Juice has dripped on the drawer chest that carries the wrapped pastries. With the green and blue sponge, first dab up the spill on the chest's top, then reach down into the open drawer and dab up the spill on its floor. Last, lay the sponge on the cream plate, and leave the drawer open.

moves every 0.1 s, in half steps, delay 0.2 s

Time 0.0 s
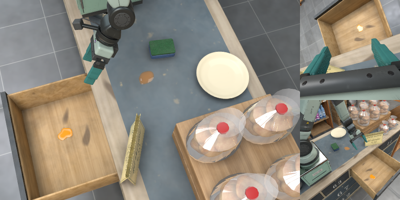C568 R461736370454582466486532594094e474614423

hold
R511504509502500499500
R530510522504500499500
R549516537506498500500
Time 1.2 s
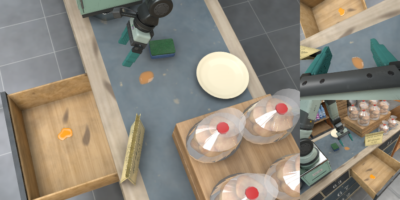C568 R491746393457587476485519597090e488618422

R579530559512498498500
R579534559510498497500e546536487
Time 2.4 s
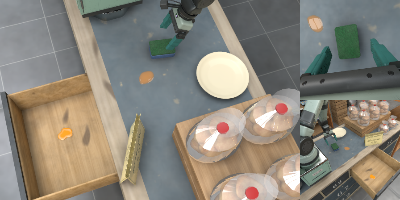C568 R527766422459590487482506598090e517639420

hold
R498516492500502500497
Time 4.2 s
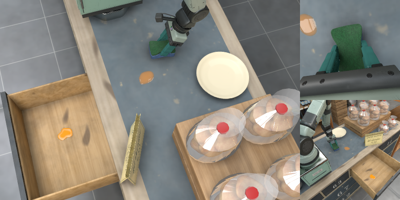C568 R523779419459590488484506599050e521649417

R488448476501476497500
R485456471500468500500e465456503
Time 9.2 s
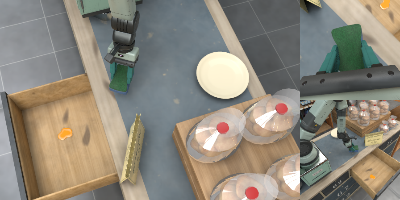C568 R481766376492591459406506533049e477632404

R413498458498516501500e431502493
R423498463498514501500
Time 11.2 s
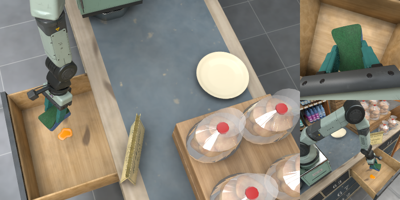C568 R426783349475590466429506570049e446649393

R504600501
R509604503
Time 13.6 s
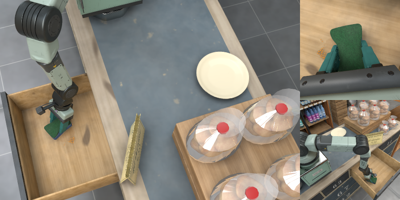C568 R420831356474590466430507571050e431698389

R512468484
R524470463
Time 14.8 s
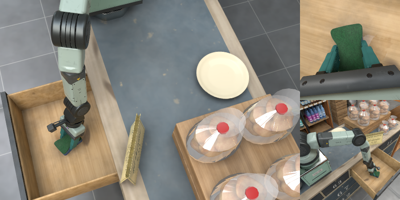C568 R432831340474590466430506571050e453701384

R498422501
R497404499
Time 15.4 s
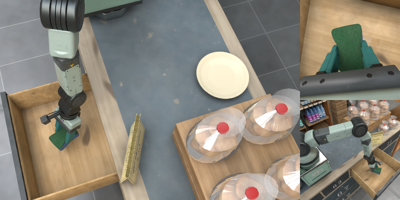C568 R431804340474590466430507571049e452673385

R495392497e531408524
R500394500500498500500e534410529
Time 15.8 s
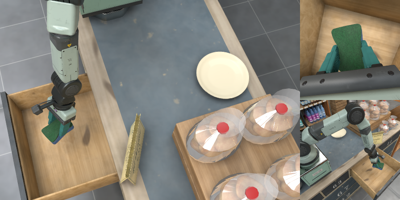C568 R430781340474590466430506571049e457653390

R567438521501476502500
R586458527501470502500
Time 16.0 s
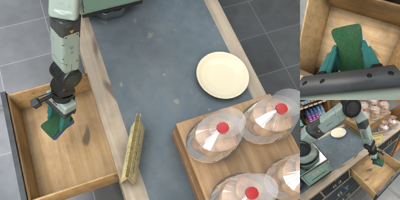C568 R433773341475590464427507567049e459648393

R596478532500468500500
R596490530498468501500
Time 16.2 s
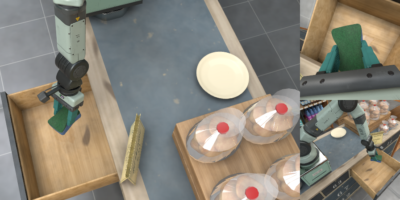C568 R442767343478590461420506560049e462640397

R577498524498474501500
R552500517500484500500
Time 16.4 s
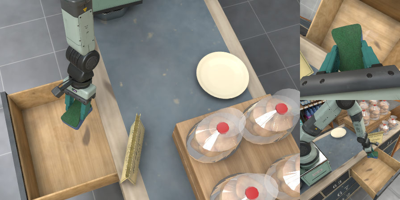C568 R455764348484589458412506547049e463635400

R528500508502492499500
hold
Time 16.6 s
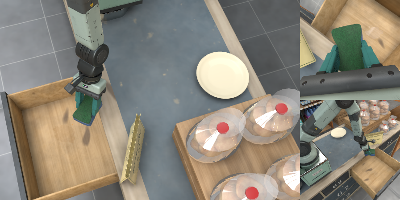C568 R460764350486589457409506542049e463635400

R500500500
hold
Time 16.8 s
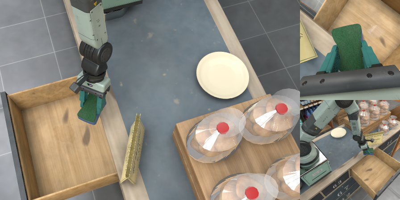C568 R462764350487589457408506540049e465634401

R503500501500498500500
R523500507500492500500
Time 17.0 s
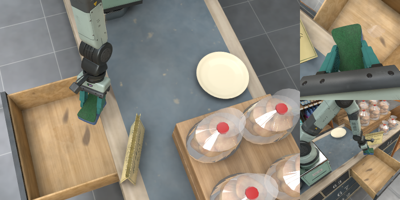C568 R462764350487589457408506540049e465634401

R549500514500484500500
R574500523498476501500
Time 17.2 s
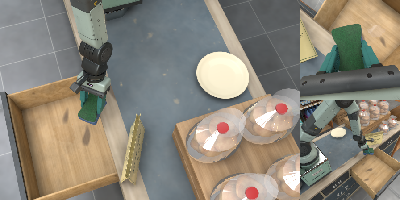C568 R463764351488589457408506539049e465634401

R591500528498470501500e531496505
R598500532500466500500e540496506
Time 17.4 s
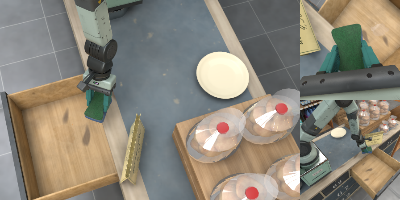C568 R472764353492589455405506529049e467634401

R600498531499468498500
R605498532499466498500
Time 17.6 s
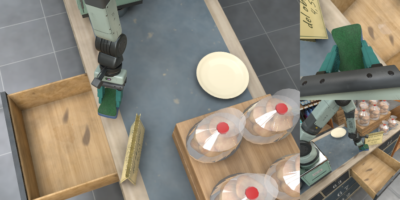C568 R482764357497589455402506517049e471633402

R600500531500466500500e530502503
R598500532500468500500e532504502
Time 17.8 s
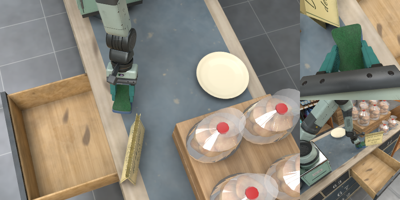C568 R494764361504589454400507504049e476633403

R601500535500466500500
R601500533500466500500
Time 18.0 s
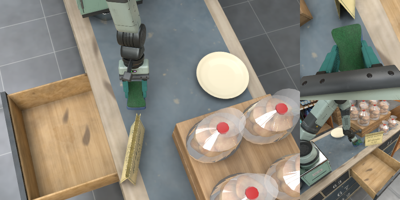C568 R502764363508589455400506495049e477633403

R601500533500466500500
R603498532499466498500
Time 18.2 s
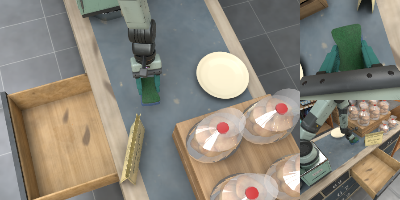C568 R513764367514589456402506482049e482634404

R603498532499466498500
R599500534500468500500
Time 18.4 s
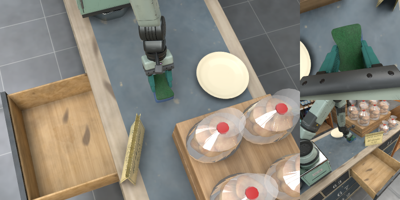C568 R527764372521589459406506466049e490635406

R601500535500466500500
R599498534500466500500e542510514
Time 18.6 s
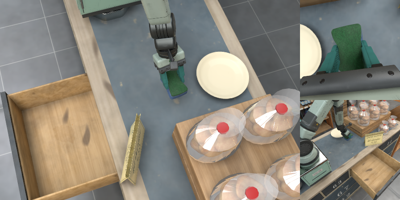C568 R538764376526589462411506455049e496635408

R599498534499466498500e543512516
R599500536499468498500e551514522
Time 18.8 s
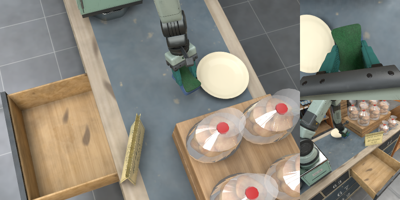C568 R546764379529589464416506446049e498636409

R599504534500468500500
R594514533503468501500
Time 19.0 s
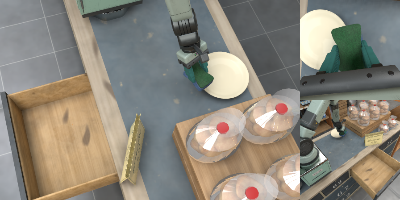C568 R560764384535589469426506434049e506638412

R585522530503472501500
R566526523501480502500
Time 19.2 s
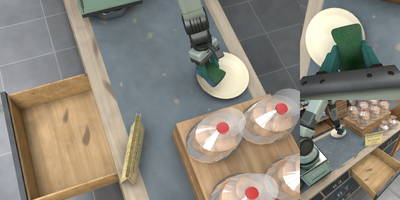C568 R568765387537589473432506427049e510639414

R540522514501488502500
R519514507
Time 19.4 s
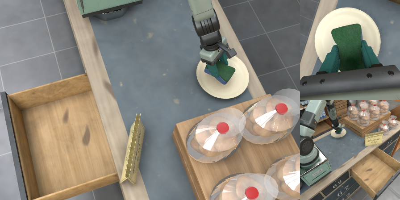C568 R577767390539589477440506421049e516642417

hold
hold
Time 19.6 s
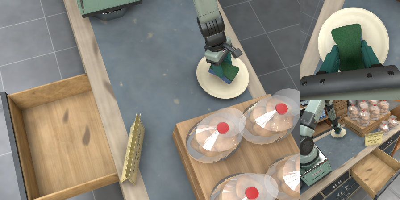C568 R580770391539590479443506418049e521646419

hold
R502514499
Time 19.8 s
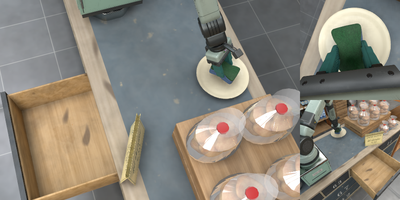C568 R580770391539590479442506418049e521646418

R501530497503500501500
R501534496
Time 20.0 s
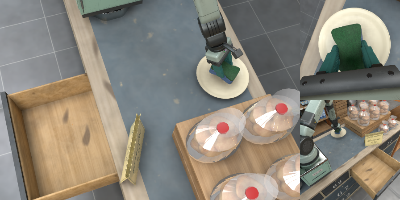C568 R581771391539590479442506418049e521647418

R501530496
R501518497
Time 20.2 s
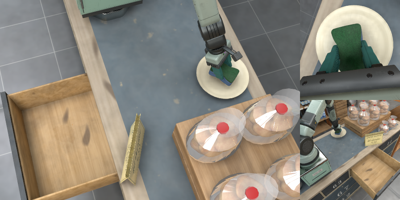C568 R581774391538590480442507418049e521649417

hold
hold
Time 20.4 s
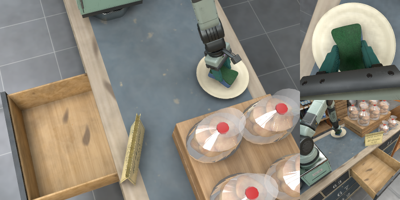C568 R581777391538590480442507419050e522652415

R500500500501500502535
hold
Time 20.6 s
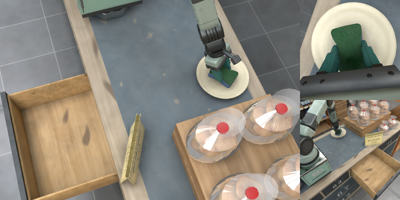C568 R581777391538590480442507419050e522652415

hold
hold
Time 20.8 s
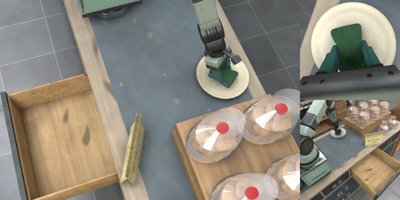C568 R581777391538590480442506419066e523652416

hold
hold
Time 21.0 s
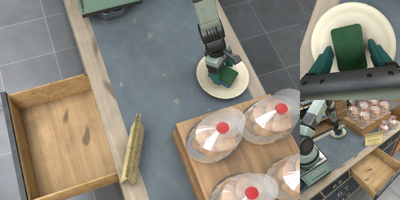C568 R581777390538591480442506419085e523652416

R498498501
R495480504
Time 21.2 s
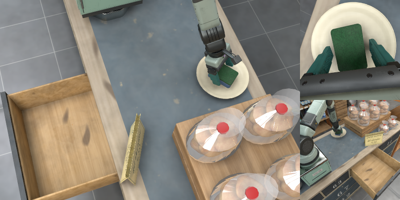C568 R581777391538591480442506419085e523652416

R491456505
R485432507500500500503
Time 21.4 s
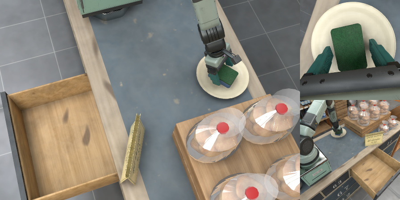C568 R580776391538590480442506419085e522651417

R484416509
R486410509
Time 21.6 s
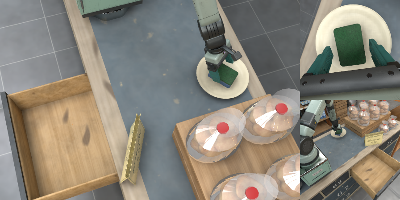C568 R579771391538590480442506419085e521648418

R489414506
R492434502
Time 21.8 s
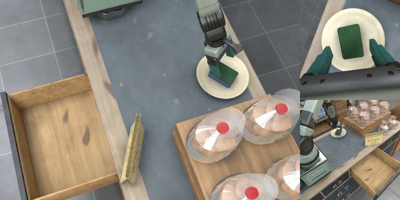C568 R577758393538590480442506419088e518635425

R497454503
R499478503
